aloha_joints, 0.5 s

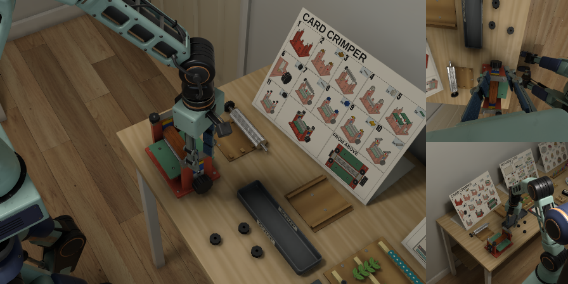R joints 6 23 -19 114 11 44 40, 439 -166 165, 2 0 -100, -95 -32 -2, 41. Torso joints 376. Base. Camera 63 -766 1104, 35 51 -78, 83 -56 1
[0.108, 0.404, -0.334, 1.982, 0.193, 0.768, 0.690, 0.30, 0.376, 0.000, 0.000, 0.000]

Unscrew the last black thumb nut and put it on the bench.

[-0.323, 0.332, -0.478, 2.117, 0.238, 0.735, 1.750, 0.30, 0.376, 0.000, 0.000, 0.000]
